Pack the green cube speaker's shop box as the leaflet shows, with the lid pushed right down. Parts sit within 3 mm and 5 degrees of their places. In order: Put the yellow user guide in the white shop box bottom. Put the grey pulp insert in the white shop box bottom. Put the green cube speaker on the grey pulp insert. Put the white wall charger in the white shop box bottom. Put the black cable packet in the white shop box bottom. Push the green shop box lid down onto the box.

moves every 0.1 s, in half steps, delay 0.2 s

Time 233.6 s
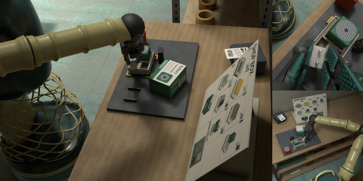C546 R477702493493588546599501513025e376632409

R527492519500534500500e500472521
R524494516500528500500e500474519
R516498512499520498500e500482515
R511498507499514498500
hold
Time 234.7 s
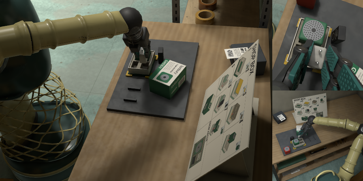C546 R486701498512588545597500475025e376624415

R498518501
R498526501
R500528500
R500528500
R499528502
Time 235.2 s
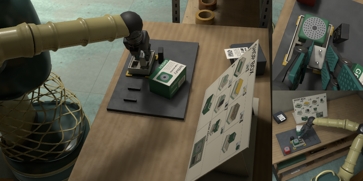C546 R486705498512588545597500475025e377624415

R499528502e509512495
R500524500
R500516500
R498508501
R499502502
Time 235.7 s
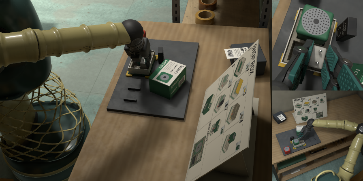C546 R486712498512588545597500475025e379626414

hold
hold
hold
R500500500500500500511
hold
hold
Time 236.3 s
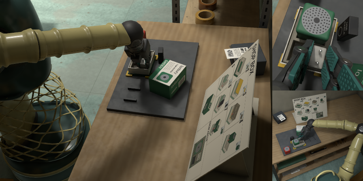C546 R486713498512588545597500475025e380627414

hold
R501496502
R500492500
R499482498
R497468497
R502456499
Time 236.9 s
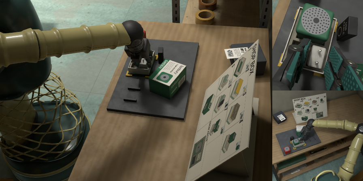C546 R486713498512588545597500475036e379626414

R512450507500496500500e504494507
R531454518500492500500
R549464529502488501500
R556474539502484501500
R558484541500484500500
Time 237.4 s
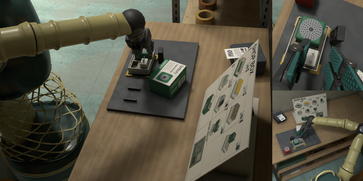C546 R488702498511588546597499477036e380624416

R548492534499488498500e555508531
R533494526502492499500
R519496513502496499500
hold
hold
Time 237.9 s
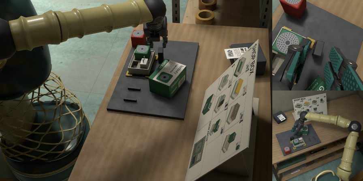C546 R501697507505588547599500490036e395625425

hold
hold
R501500502
R499500502500500500493
R499508504
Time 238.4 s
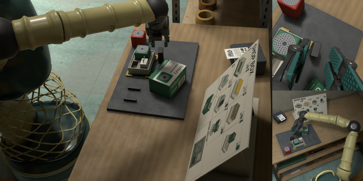C546 R503697508504588548600500491036e395625426

R500520508
R502534512
R501546516500502500500
R499546517
R500542515e515512500
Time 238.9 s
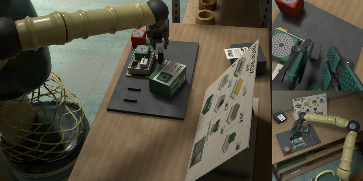C546 R503702510504588548600500491029e397626426

R499532511e512514498
R500526508
R500516506
R499506504
hold
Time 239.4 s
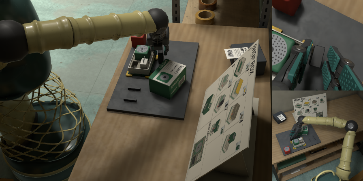C546 R503712513505588548599500490029e400628427

R500500500
hold
hold
R500498500500500500484
hold
hold
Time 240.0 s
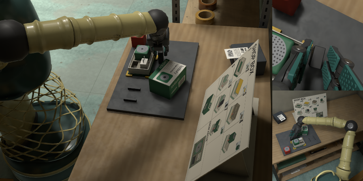C546 R503713514505588548599500490029e401628427

hold
hold
R499494502
R499484502
R500464500
R500444500e486484502
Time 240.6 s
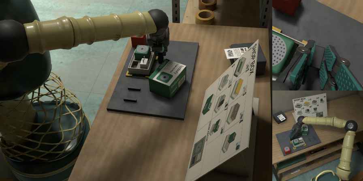C546 R503712514505588548599500490019e401628427

R498424501e482478503
R496412499e476474505
R484416495500504500500e464472498
R467432487500508500500e452476487
R444456475500512500500e435480472
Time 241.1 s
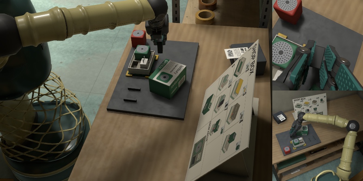C546 R503696513505588548599500490019e396623428

R429478467500514500500e421488459
R422504463500512500500e419498454
R424526465500510500500e425508454
R437542473501508502500e445514463
R452548479499504502500e463518469
